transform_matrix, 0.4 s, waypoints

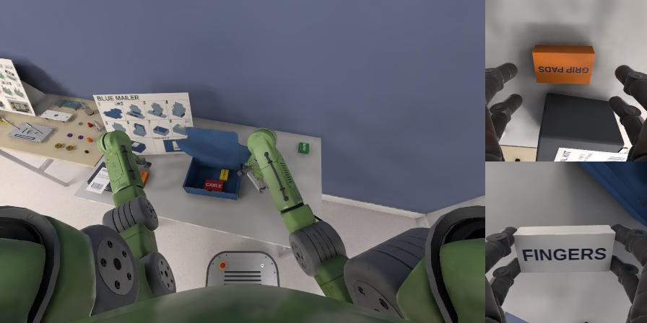R 440 -62 106, 1 -1 -100, 85 53 0, 90, tips 18 -55 147, 18 51 147, -18 51 147, -18 -54 147. L 482 487 54, 2 20 -98, -100 7 0, 97, tips 19 56 147, 18 -57 147, -18 -56 147, -18 56 147. Base. Head 0 58. Camera 101 1 788, 53 0 -85, 0 -100 0
right matrix: -0.534 0.845 0.007 0.440 0.845 0.534 -0.011 -0.062 -0.013 0.000 -1.000 0.106; gripper: 0.090; thumb: 0.018 -0.055 0.147; index: 0.018 0.051 0.147; middle: -0.018 0.051 0.147; ring: -0.018 -0.054 0.147
left matrix: -0.073 -0.997 0.016 0.482 -0.976 0.075 0.205 0.487 -0.205 -0.001 -0.979 0.054; gripper: 0.097; thumb: 0.019 0.056 0.147; index: 0.018 -0.057 0.147; middle: -0.018 -0.056 0.147; ring: -0.018 0.056 0.147
base: 0.000 0.000 0.000
head: 0.000 1.013

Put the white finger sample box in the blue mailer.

right matrix: -0.872 0.490 0.001 0.441 0.490 0.872 -0.002 0.054 -0.002 -0.001 -1.000 0.109; gripper: 0.075; thumb: 0.018 -0.044 0.148; index: 0.018 0.031 0.146; middle: -0.018 0.030 0.146; ring: -0.018 -0.030 0.146
left matrix: -0.073 -0.997 0.016 0.482 -0.976 0.075 0.205 0.487 -0.206 -0.001 -0.979 0.054; middle: -0.018 -0.057 0.147; ring: -0.018 0.057 0.147
head: -0.002 1.011
